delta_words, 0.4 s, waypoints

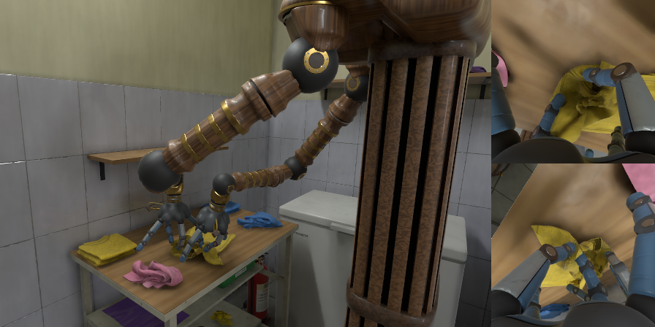R -143 518 1047, -25 95 18, -77 -31 55, 1, tips 0 -7 180, 115 0 177, 0 14 180, -115 0 177. L -280 540 1122, 0 100 0, -62 0 78, 53, tips 0 36 179, 146 0 158, 0 -36 179, -144 0 160. Base. Camera 592, 0 17 98, 100 -3 0

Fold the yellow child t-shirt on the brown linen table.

R left 1 tipaway 2 tipleft 3 close 1t500510495i500500500m500486492r500500500 L down 24 tipaway 0 open 1t500500500i500500500m500500500r497500497 B500500500
